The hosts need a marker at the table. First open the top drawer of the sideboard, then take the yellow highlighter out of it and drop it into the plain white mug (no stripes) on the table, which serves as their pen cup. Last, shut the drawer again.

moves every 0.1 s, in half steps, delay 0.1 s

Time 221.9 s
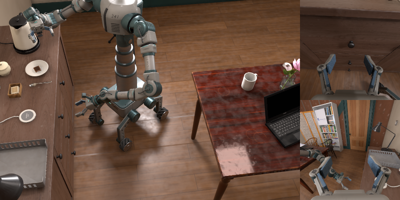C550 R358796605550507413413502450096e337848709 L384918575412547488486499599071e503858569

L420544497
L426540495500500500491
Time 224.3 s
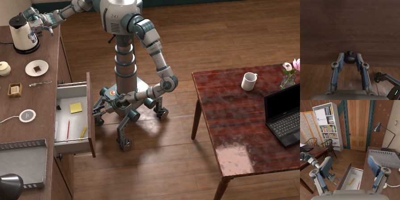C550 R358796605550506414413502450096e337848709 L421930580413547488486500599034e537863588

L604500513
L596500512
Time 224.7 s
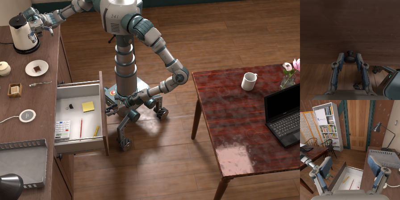C550 R358796605550506414413502450096e337848709 L440930583413549489487500599034e553859601

L551500506
L541500506
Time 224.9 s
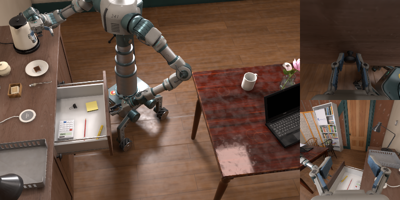C550 R358796605550506414413502450096e337848709 L445930584413549489488500599034e556859608

L527500503
hold
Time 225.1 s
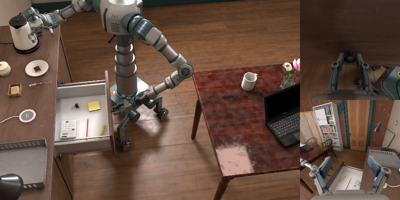C550 R358796605550506414413502450096e337848709 L447930584413549489487500599033e557859610

hold
L517482496499506498528
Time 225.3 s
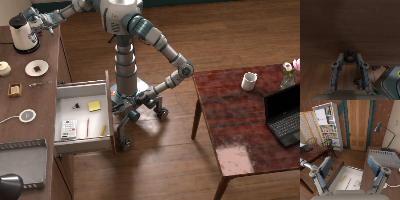C550 R358796605550506414413502450096e337848709 L447930584413549489487500599033e558859610

L524462489496516498500
L530430477491528501500
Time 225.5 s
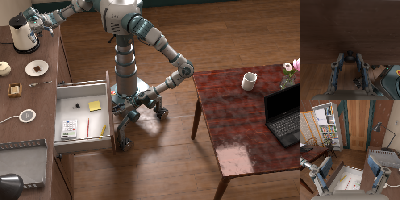C550 R358796605550506414413502450096e337848709 L448928583413549492491500600039e558858610

L531416471489538502509
L526400467487546502500
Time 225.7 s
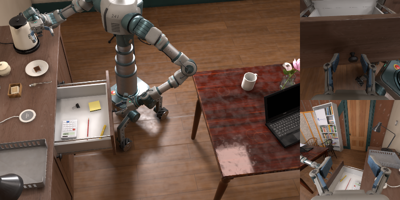C550 R358795605550506414413502450096e337848709 L453918580413549503506505600059e563850606

L517390461486554500482
L499390460482558498500e484430414
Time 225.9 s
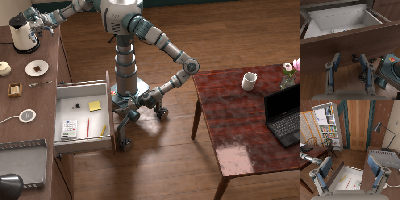C550 R358796605550506414413502450096e337848709 L455907576415550517525510596047e564842599

L480400460479560498500e464442406
L463420465479554498500e449470416
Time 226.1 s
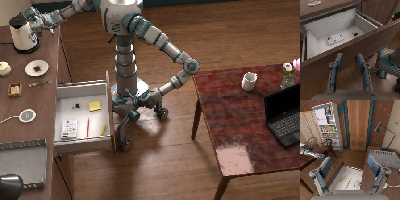C550 R358796605550507414413502450096e337848709 L454899572419552528541515590042e563838594

L458444471479544495500e444500437
L455458473480540492500e440526452
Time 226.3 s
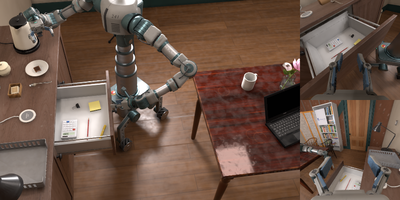C550 R358796605550507414413502450096e337848709 L448891568428557540560522577042e555835582

L450470476482538491500
L442480477479536490500
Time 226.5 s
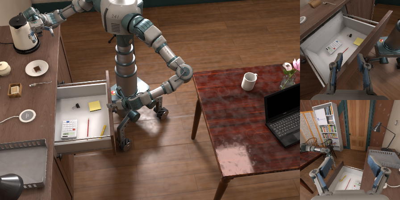C550 R358796605550507414413502450096e337848709 L445889565435561545569524568042e551837579

L437488476476534487500
L426500473472540480500
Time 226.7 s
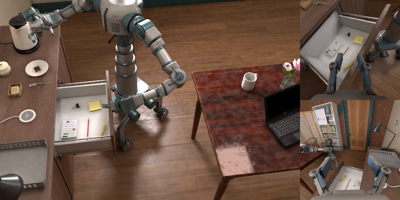C550 R358796605550507414413502450096e337848709 L437888562446569549581526553042e537845573

L417514472467544474500
L420532472465544471500
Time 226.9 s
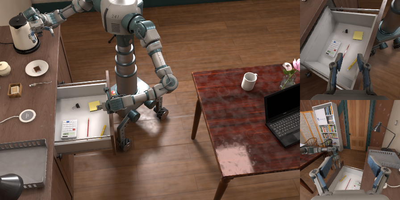C550 R358796605550507413413502450096e337848709 L428890558461579548591523536042e521849567

L430550473464544469500
L447566476466542468500
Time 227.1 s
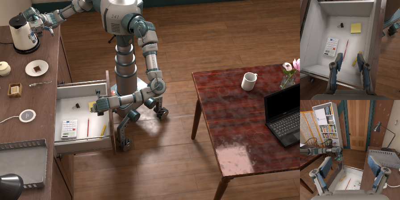C550 R358796605550507413413502450096e337848709 L422894555475586545596517522042e512850565

L461576478466542468500
L476576483468538471500
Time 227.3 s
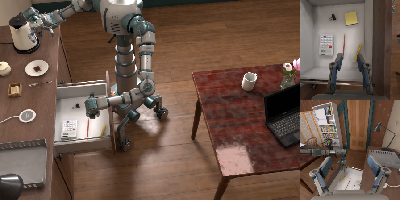C550 R358796605550507413413502450096e337848709 L416904552497594534600503500042e491851564

L485570486473532475500
L492558488478526482500
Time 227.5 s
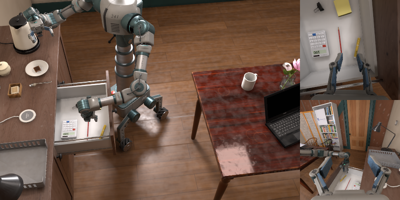C550 R358796605550507413413502450096e337848709 L414912550511596525599492488042e483851565

L496548491483520485500
L498534494488514489500
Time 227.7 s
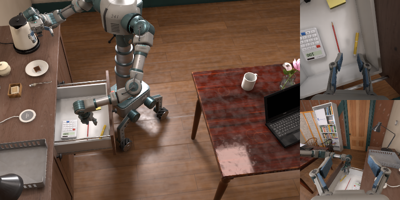C550 R358796605550506414413502450096e337848709 L414918548519597517597485480042e478851566

L499520498491508494500
L500506500494504499500
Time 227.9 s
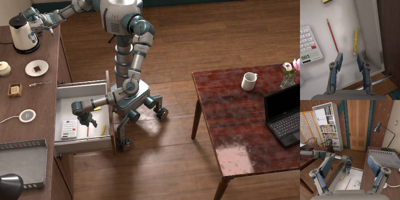C550 R358796605550506414413502450096e337848709 L413920548522597513596481478042e475851567

hold
hold
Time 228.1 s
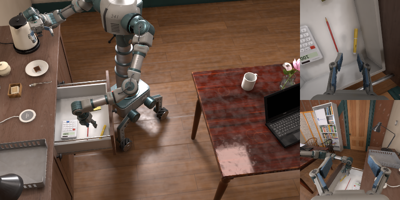C550 R358796605550506414413502450096e337848709 L413921548522597512595481477042e475852567

hold
hold
L504498502
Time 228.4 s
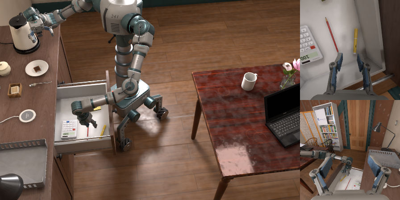C550 R358796605550506414413502450096e337848709 L413921548522597512596481477042e475852567

L504500502
hold
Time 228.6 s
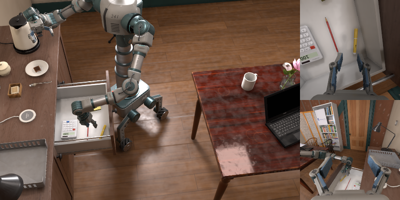C550 R358796605550506414413502450096e337848709 L413921548522597512596482477042e476852567

hold
L501500502
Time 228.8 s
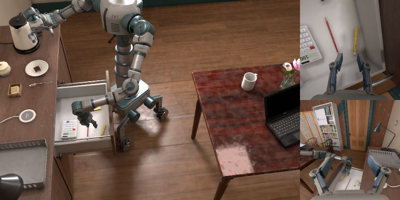C550 R358796605550506414413502450096e337848709 L414921548522597512596481477042e476852567

L507516500
L518536497
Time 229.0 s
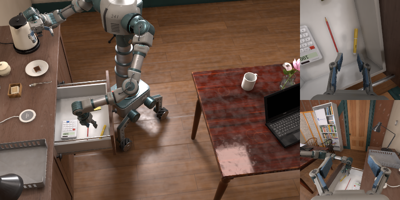C550 R358796605550506414413502450096e337848709 L414922548522597513596482477042e476852567

L527554496501500502500
L531566496
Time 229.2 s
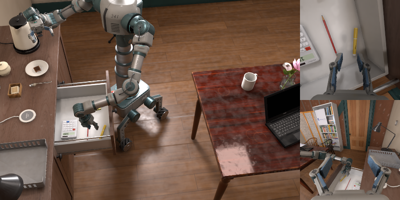C550 R358796605550506414413502450096e337848709 L417929547522597513596482477042e477854568

L531566496
L527558496498498501497
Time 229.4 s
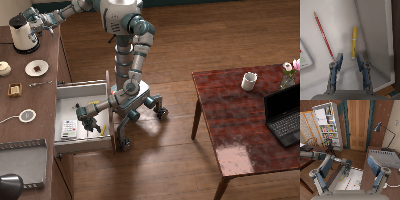C550 R358796605550507414413502450096e337848709 L420937547521597514596482477042e477856570

L522546497
L518534497
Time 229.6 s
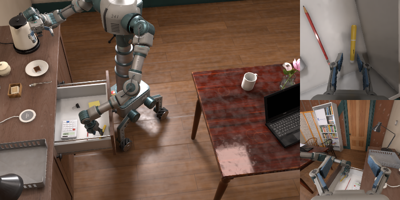C550 R358796605550507414413502450096e337848709 L422942546521597513596482478039e477858571

L514526500
L510520500
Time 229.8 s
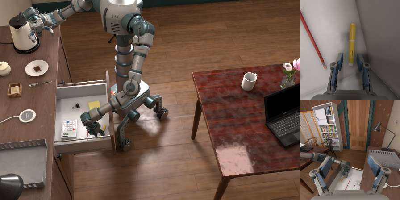C550 R358796605550506414413502450096e337848709 L424946546521597513596482478039e477859572

L507510500
hold
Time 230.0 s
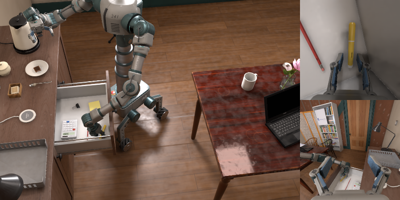C550 R358796605550506414413502450096e337848709 L424947546521597513596482478039e477860572

hold
L503500501500500500461
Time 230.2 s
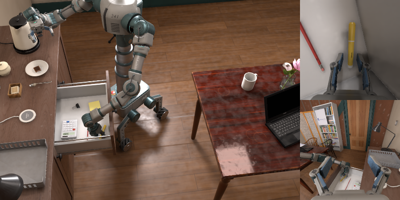C550 R358796605550506414413502450096e337848709 L424947546521597513596483478039e477860572

hold
hold
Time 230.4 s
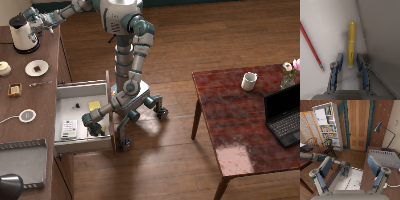C550 R358796605550506414413502450096e337848709 L424947546520597513596483478031e477860572

hold
hold
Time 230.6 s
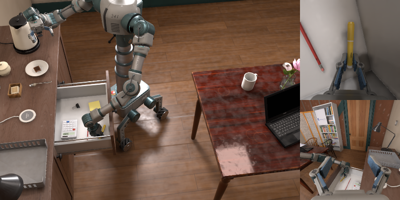C550 R358796605550506414413502450096e337848709 L424948546521597513596483478015e477860572

hold
L501494502
L493478505e494500502
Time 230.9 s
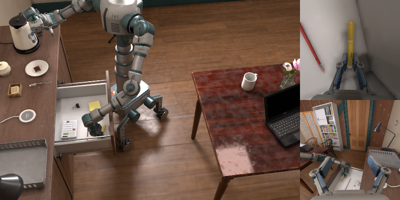C550 R358796605550506414413502450096e337848709 L424948546521597513596483478015e477860572

L485458506e496494498
L476436507e495484489
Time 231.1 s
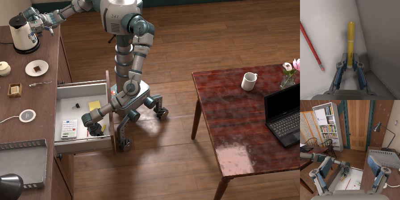C550 R358796605550506414413502450096e337848709 L423945546521597513596483478015e478859572

L470418509e493476483
L468406510e492474481
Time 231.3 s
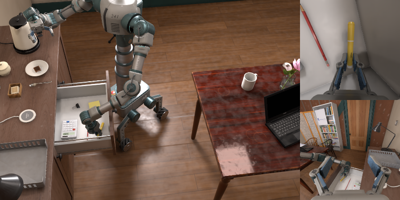C550 R358796605550506414413502450096e337848709 L420937547520597513596483478015e478857570

L473400514
L485398517
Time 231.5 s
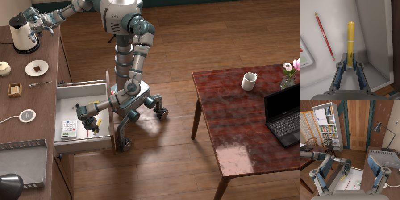C550 R358796605550506414413502450096e337848709 L416927548520597512596483478015e479854567

L498396521
L507396524
